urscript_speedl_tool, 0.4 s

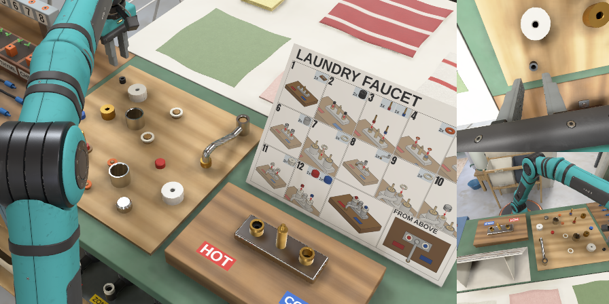R -258 787 1066, 0 100 0, -58 0 -81, 27. Camera 873, 0 72 69, 100 0 0

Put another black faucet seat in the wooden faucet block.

speedl(in_tool([0.001, 0.002, 0.042, 0.00, 0.00, 0.00]), a=5)
rq_move(193)
